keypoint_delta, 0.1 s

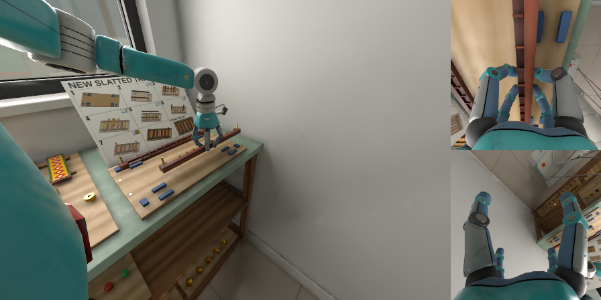R 291 -63 144, 0 100 0, -74 0 67, 126, tips 0 -73 123, 72 0 123, 0 72 123, -72 0 123. L -63 273 472, -1 100 -1, 100 1 6, 31, tips 0 21 122, 23 0 122, 0 -23 122, -21 0 122. Base. Head 42 32. Camera 331, 0 53 85, 100 0 0

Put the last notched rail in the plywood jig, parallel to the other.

R500500500 L499508500487500499516501501t500486493i477497488m502524488r522497489 B500500500
